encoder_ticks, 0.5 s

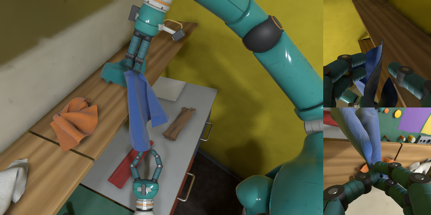R joints 132 42 -69 49 116 -97 -61, 521 -31 1388, 27 41 -87, -37 88 29, 0, tips 0 -5 144, 12 4 146, -12 -1 144. L joints 45 44 -56 95 -141 -35 108, 507 10 1043, 40 -81 44, 89 45 1, 30, tips 0 24 145, 12 -23 147, -12 -23 147. Torso joints 483. Base. Camera 236 279 1659, 40 -58 -71, -86 -50 -7
3551,2528,1267,2609,3370,946,1351,0,0,-5,144,12,4,146,-12,-1,144,2558,2551,1415,3131,441,1651,3273,30,0,24,145,12,-23,147,-12,-23,147,483,0,0,2048

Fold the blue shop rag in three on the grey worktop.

3551,2529,1267,2610,3369,946,1352,0,0,8,138,12,-6,141,-12,-7,141,2558,2551,1415,3132,441,1651,3272,29,0,24,146,12,-23,147,-12,-23,147,483,0,0,2048
